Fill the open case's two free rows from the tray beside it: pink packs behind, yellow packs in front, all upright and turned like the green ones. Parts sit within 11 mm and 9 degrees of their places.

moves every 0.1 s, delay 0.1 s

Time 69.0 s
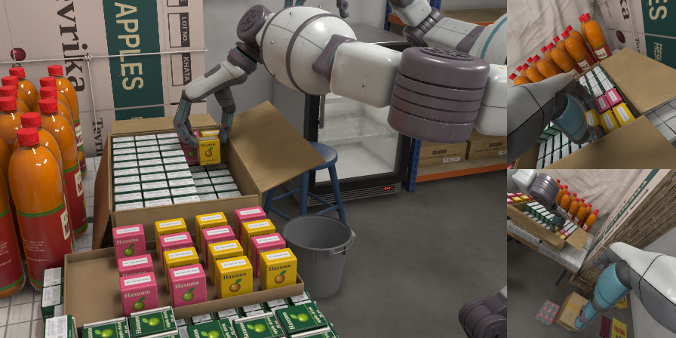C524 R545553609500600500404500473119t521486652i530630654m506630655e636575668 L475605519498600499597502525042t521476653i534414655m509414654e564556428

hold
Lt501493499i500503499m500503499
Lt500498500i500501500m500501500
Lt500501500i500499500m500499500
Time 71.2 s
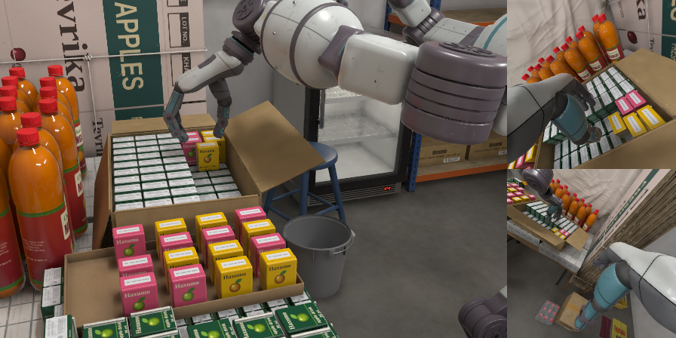C524 R545553609500600500404500473119t521486652i530630654m506630655e635575668 L473597501497600499597503525053t521479653i534405655m509406655e568552412

L494500448e513504463
L493499448500499500500e514503465
L493500447e515503466
L494499447500499500500e515500469
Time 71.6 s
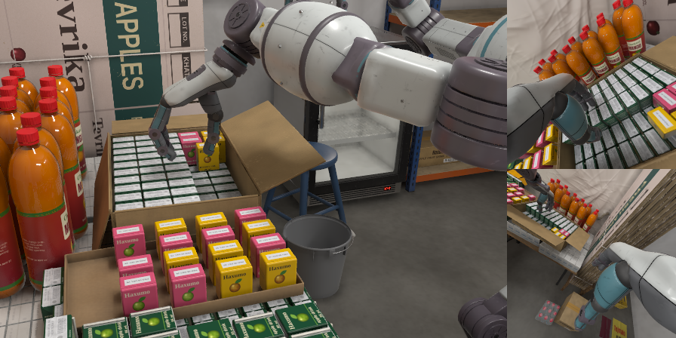C524 R545553609500600500404500473119t521486652i530630654m506630655e635576668 L470597481497600499596503526052t521478653i534406655m509406655e572554400

L494502447e515504470
L493499447500499500500e516504471
L493502447e516504473
L493498448500499500500e516502475
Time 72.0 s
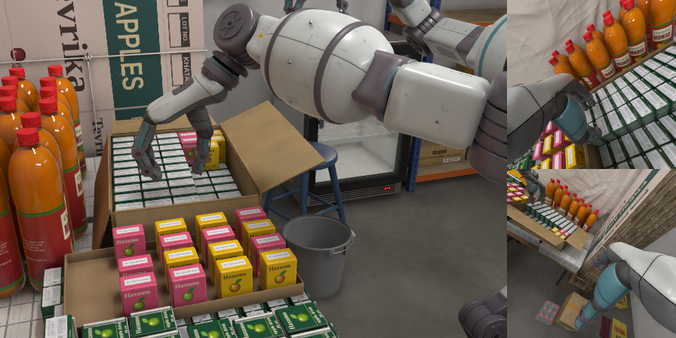C524 R545553609500600500404500473119t521486652i530630654m506630655e635575668 L467598455498600499596503528052t521478653i534406655m509406655e580555384

L494499448e515503477
L494502447500499500500e515505478
L493499447e516503479
L493500448500499500500e514504482
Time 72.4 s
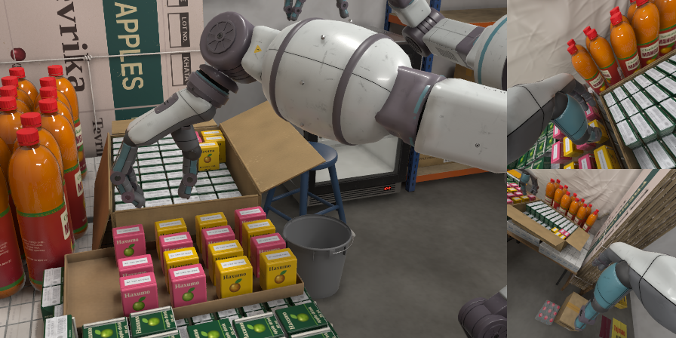C524 R545553609500600500404500473119t521486652i530630654m506630655e635576668 L464597435498600499596502529052t521478653i534406655m509406655e585556376

L494501450e511504485
L494504456e512505486
L495506466500499501500e508503490
L497510478e504506494
